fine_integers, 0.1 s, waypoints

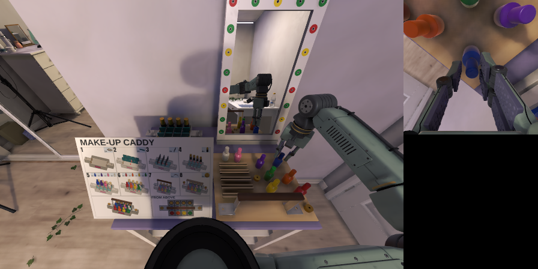R 598 -349 86, 0 0 -100, 71 70 0, 26. Base. Camera 238 0 554, 72 0 -70, 1 -100 0
59790,-34898,8639,12070,28977,-6,2644,0,0,0

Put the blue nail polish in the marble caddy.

59790,-34898,8639,12067,28980,-1,1146,13,38,5
